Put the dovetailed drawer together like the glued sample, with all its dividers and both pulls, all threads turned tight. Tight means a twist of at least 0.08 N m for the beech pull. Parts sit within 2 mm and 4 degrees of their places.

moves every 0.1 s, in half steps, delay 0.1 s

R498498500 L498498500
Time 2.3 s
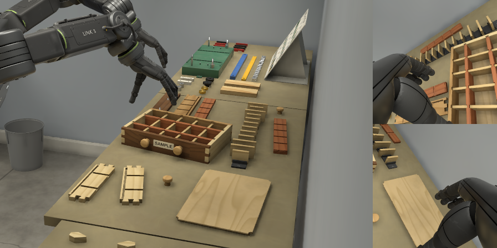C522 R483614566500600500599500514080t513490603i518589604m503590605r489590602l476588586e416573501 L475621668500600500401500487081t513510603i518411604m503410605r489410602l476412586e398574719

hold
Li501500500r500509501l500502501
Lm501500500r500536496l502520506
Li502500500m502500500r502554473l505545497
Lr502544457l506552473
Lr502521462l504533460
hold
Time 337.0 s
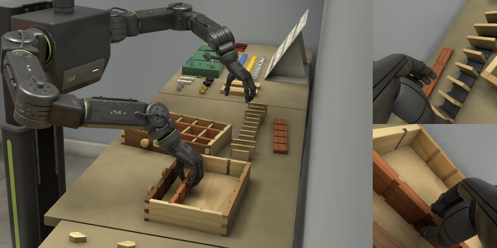C522 R509672571503600495598496479010t513525604i518548606m503548605r489546602l478546591e416614550 L551650681499600500420499560071t513503604i518419606m503419606r489418602l477418589e498600762

R498458500t500491500i500512499m500511500r500511500l499513501 L627556531500452498500
R498440502t500488500i500515499m500515500r500515500l499516501 L627556531500452498500
R496432502t500492500i500510500r500512500l499513500 L623558529500454496500e544516427
R496444502l500508500 L607558525500460496500
R498462498r500503500 L587556522502466496500
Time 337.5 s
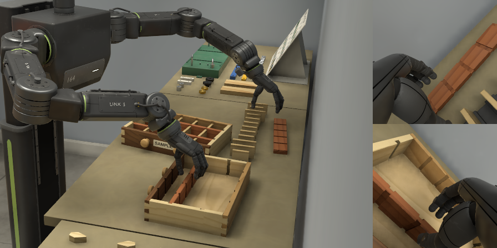C522 R509664572503600495598496479036t513515604i518563605m503563605r489562602l477563592e415611550 L577662687498600499405499532071t513503604i518419606m503419605r489418602l477419589e506603751

L558548514502476496500
L532538509
R496496500 L514524504500494498500
hold
hold
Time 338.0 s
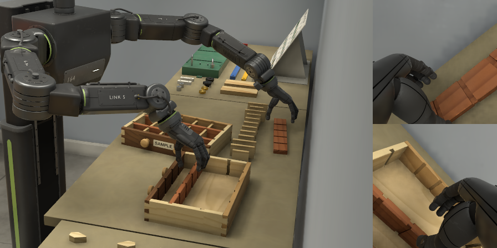C522 R509660571503600495598496479038t513513604i518564606m503565605r489565602l477567592e415608549 L589672690500600500401500516071t513503604i518419606m503419605r489418602l477419589e510607742

hold
hold
hold
Rt500498500i500503500m500502500r500503500l500503500 L498510500t500497500i500502500m500502500r500503500l500503501
Rm500503500 L496524500t500495500i500504500m500504500r500505500l500505502
L496536498t500495500m500505500r500505500
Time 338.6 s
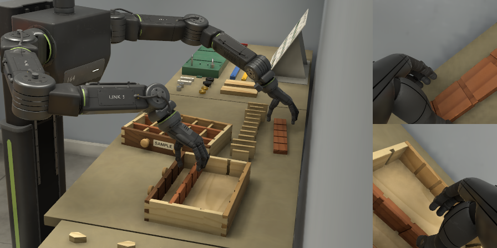C522 R509660572503600495598496479040t513513604i518566606m503566605r489566602l477568592e415608549 L589673690500600500401500516069t513501604i518420606m503420605r490419602l478421590e510608741

L498536498t500495500i500504500m500505500r500505500
Rt500499500 L498526500t500499500i500501500m500500499
Lt500490500i500504500m500502500
Lt500499500i500501500
Lt500494500i500502500
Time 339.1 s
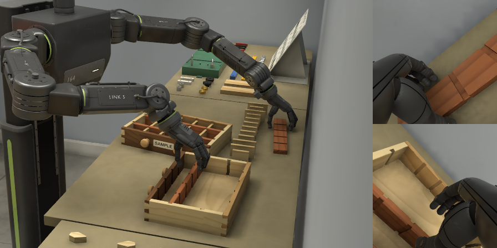C522 R509660572503600495598496479044t513511604i518567606m503568605r489568602l477569592e415608549 L589679690500600500401500516056t513493605i518425606m503424605r490425602l478425592e511610740

R498498500 Lt500503500
hold
Lt500496500i500504500m500505500r500505500l499504500
Lt500496500l499504500
Lt500496500i500504500m500505500r500505500l499503500
Lt500496500i500504500m500505500r500505500l499500499
Lt500496500i500504500m500505500r500505500l499498498
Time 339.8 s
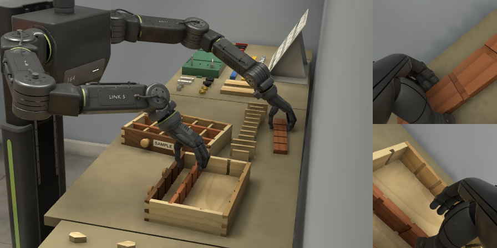C522 R509660572503600495598496479044t513511604i518567606m503568605r489568602l477569592e415608549 L589679690500600500401500516048t513490605i518430606m503430605r490430602l478431593e511610740

Lt500496500i500504500m500505500r500505500l499497498
Lt500501500i500505500m500501500r500505500l500494498
Li500505500r500505500l500494499
Lt500498500i500501500m500501500r500501500l500499500
Lt501479496i500507498m500506498r500502500
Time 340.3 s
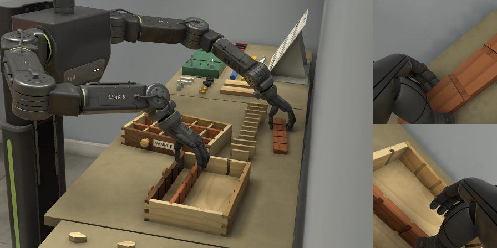C522 R509660572503600495598496479044t513511604i518567606m503568605r489568602l477569592e415608549 L589679690500600500401500516042t513490605i517435606m503434606r490437602l477426591e511610740

Lt503463489i500516496m500510497r500504499
Lt504455481i499523493m500513496r500506499l500503501
R500498506498500496500 L498494500
R502494518498498492500 L498488500t504457481i500525493m501515496r501507499
R511490538496496486500 L496472500l500500499
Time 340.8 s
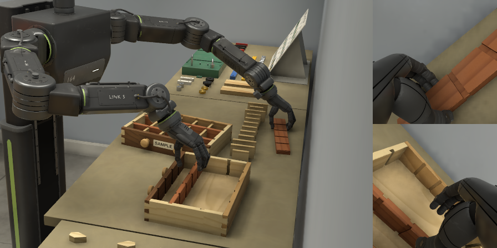C522 R509660572503600495598496479044t513511604i518567606m503568605r489568602l477569592e415608549 L589679690500600500401500516037t514485604i516435605m503435605r489437602l477429592e511610740

R520484563493492476500 L496448498t503457481l500499500
R528480589489488468500e532516515 L492424496
R535476609487486460500e543524521 L484408490496498504500l500501500e496462510
R539472621485484456500e551532529 L467406479492496512500l501500500
R541472627487484454500e557540536 L449416463487496520500
